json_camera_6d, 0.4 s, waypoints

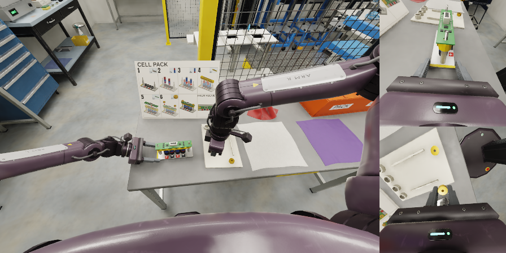R 100 97 579, 0 60 80, -27 77 -58, 23. L -152 125 666, 89 20 42, 11 79 -60, 64. Base. Head -6 53. Camera 623, 0 -60 -80
{"right": {"position": [0.100, 0.097, 0.579], "rotation": [0.963, 0.216, -0.163, -0.270, 0.769, -0.579], "gripper": 0.023}, "left": {"position": [-0.152, 0.125, 0.666], "rotation": [0.449, -0.579, -0.680, 0.108, 0.791, -0.602], "gripper": 0.064}, "base": [0.000, 0.000, 0.000], "head": [-0.099, 0.919]}

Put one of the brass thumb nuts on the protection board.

{"right": {"position": [0.072, 0.078, 0.559], "rotation": [1.000, 0.000, -0.001, -0.001, 0.793, -0.609], "gripper": 0.000}, "left": {"position": [-0.152, 0.125, 0.666], "rotation": [0.449, -0.580, -0.680, 0.108, 0.790, -0.603], "gripper": 0.054}, "base": [0.000, 0.000, 0.000], "head": [-0.098, 0.919]}
